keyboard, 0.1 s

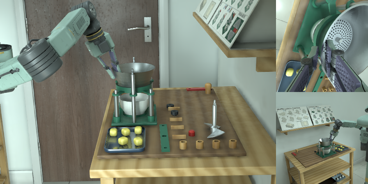R -98 394 1564, 38 91 17, 84 -42 36, 13. Base. Camera 589, -1 29 96, 100 3 0

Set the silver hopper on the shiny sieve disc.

> z9
